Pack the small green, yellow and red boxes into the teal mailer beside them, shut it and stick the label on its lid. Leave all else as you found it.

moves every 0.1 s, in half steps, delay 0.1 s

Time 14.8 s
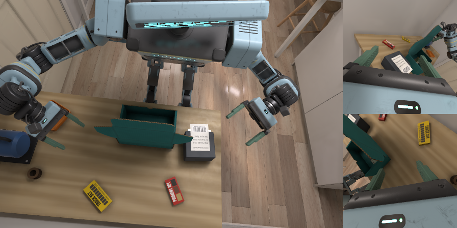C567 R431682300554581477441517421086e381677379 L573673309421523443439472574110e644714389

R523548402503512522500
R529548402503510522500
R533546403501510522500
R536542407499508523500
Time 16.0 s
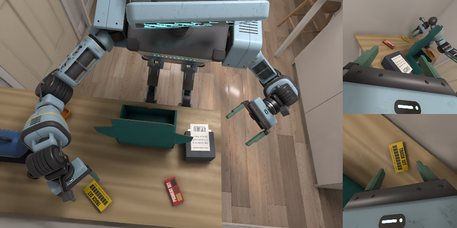C567 R442701261525593474429500430086e407677345 L573673309421523443439472574110e644714389

hold
R505514497
R511530493500498500500
R516546489500496500500
R518552485500496500500
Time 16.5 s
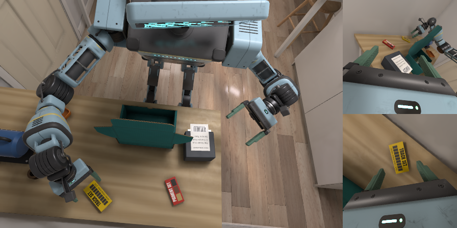C567 R443704261526593474429500430086e407679345 L573673309421523443439472574110e644714389

R517552487
R512542489
R510536491
R509534492
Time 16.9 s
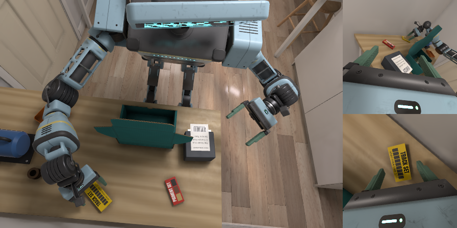C567 R447715258526593475430500428086e410683344 L573673309421523443439472574110e644714389

R509530492
R506524494500500500462
R506516496
hold
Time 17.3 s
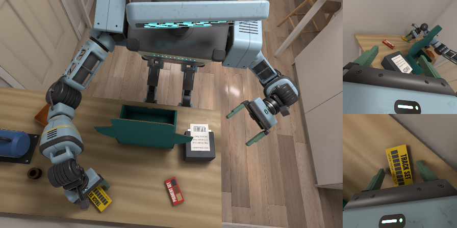C567 R448721256526593475430500428086e413685343 L573673309421523443439472574110e644714389

R500502500
hold
hold
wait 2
R500480500500500500504
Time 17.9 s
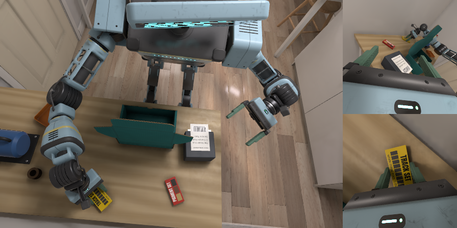C567 R449722256526593475430500428051e413685343 L573673309421523443439472574110e644714389

R496460505
R487450532502498501500
R476454564502496501500
R466464588503494499500
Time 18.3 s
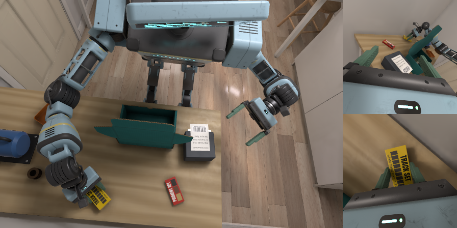C567 R448715259526593475431500428051e410683344 L573673308421523443439472574110e644714389

R462476599504494499500
R464480602504494499500
R465478604504492499500
R465476604504490499500
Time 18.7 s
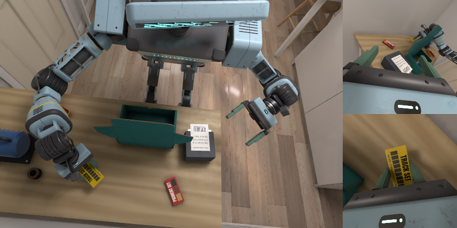C567 R440709279527594478434501425051e396684358 L573673309421523443439472574110e644714389

R467476605504490499500
R471472604504488499500
R476468604502486501500
R482464604503484499500
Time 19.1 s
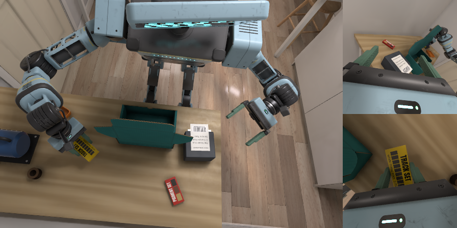C567 R433704301528594482439503421051e383680375 L573673309421523443439472574110e644714389

R488460604503482499500
R507456599503478499500
R527454594500472500500
R558458572498468499500
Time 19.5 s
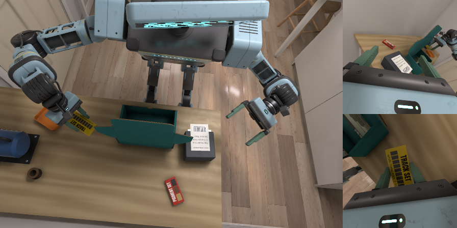C567 R431695323530594487450504413051e376671392 L573673309421523443439472574110e644714389

R583466547497468497500
R602478522497472497500
R611490504496476499500
R611500491494478498500
